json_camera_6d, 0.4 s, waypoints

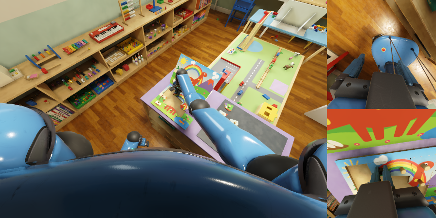R 123 -135 938, 0 46 89, 78 55 -28, 12. L -169 266 823, 0 46 89, 99 10 -5, 94. Base. Camera 1580, 0 -46 -89
{"right": {"position": [0.123, -0.135, 0.938], "rotation": [0.623, -0.695, 0.359, 0.782, 0.554, -0.284], "gripper": 0.012}, "left": {"position": [-0.169, 0.266, 0.823], "rotation": [0.107, -0.883, 0.456, 0.994, 0.095, -0.049], "gripper": 0.094}, "base": [0.000, 0.000, 0.000]}

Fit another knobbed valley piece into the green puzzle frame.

{"right": {"position": [0.123, -0.134, 0.938], "rotation": [0.622, -0.695, 0.360, 0.783, 0.554, -0.283], "gripper": 0.028}, "left": {"position": [-0.169, 0.266, 0.823], "rotation": [0.107, -0.884, 0.456, 0.994, 0.095, -0.049], "gripper": 0.094}, "base": [0.000, 0.000, 0.000]}
